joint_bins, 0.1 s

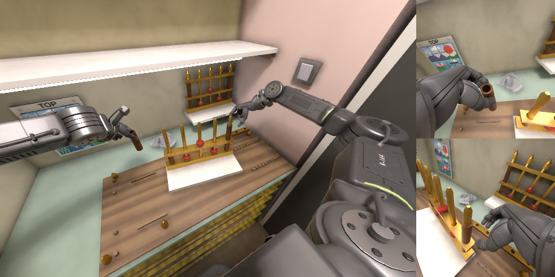R joints 79 76 -76 82 119 -59 -10, 537 -395 218, -11 44 -89, 97 26 1, 33, tips 12 17 104, 20 62 105, 6 62 105, -8 33 55, -18 33 50. L joints 110 31 -108 105 61 -58 116, 587 26 266, 16 -46 -87, -94 -33 0, 18, tips 13 -24 104, 20 -54 105, 5 -56 105, -9 -35 47, -18 -35 43. Torso joints 734. Base. Camera 128 -40 591, 66 -34 -67, -46 -89 0

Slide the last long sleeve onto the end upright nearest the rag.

128 128 128 128 128 128 128 106 128 128 128 128 128 128 128 128 128 128 128 128 128 128 128 131 121 133 120 139 130 114 11 128 128 128 128 128 128 128 128 128 128 128 128 128 128 128 128 128 128 128
